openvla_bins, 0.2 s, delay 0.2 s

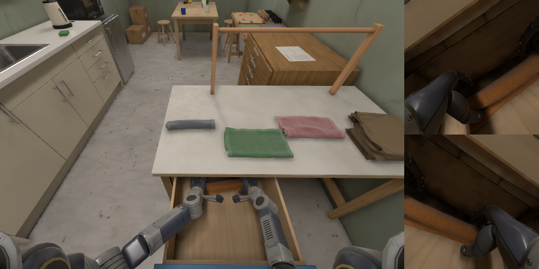R 196 262 838, -15 44 88, 0 -89 45, 65, tips 15 7 124, 21 86 125, 4 86 125, -13 87 122, -27 87 110. L 12 264 837, 16 45 88, 1 89 -45, 65, tips 15 -7 124, 21 -86 125, 4 -87 125, -12 -87 122, -28 -89 109. Base. Head 0 48. Camera 1415, 0 -67 -74

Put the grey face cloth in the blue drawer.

127 129 127 128 128 128 172 128 128 128 128 128 128 128 128 128 128 128 128 128 128 128 128 130 127 128 128 128 172 128 128 128 128 128 128 128 128 128 128 128 128 128 128 128 128 128 128 128 128
